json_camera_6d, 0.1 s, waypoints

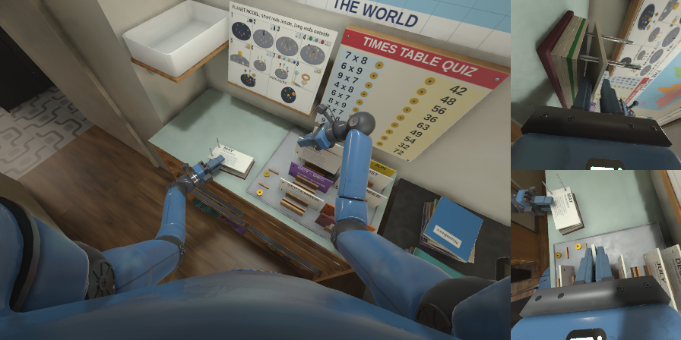R 178 -106 790, -57 11 81, 55 -68 48, 8. L -148 -41 915, 75 -56 34, 0 -52 -85, 21. Base. Camera 821, 0 -52 -85
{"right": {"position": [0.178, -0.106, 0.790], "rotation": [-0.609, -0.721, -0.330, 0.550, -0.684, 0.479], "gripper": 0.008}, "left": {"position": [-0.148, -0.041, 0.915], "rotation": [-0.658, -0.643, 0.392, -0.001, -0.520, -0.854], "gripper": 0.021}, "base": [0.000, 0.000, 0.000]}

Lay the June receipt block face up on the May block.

{"right": {"position": [0.138, -0.105, 0.754], "rotation": [-0.457, -0.825, -0.331, 0.542, -0.554, 0.633], "gripper": 0.000}, "left": {"position": [-0.098, 0.005, 0.875], "rotation": [-0.619, -0.696, 0.364, -0.043, -0.433, -0.900], "gripper": 0.032}, "base": [0.000, 0.000, 0.000]}
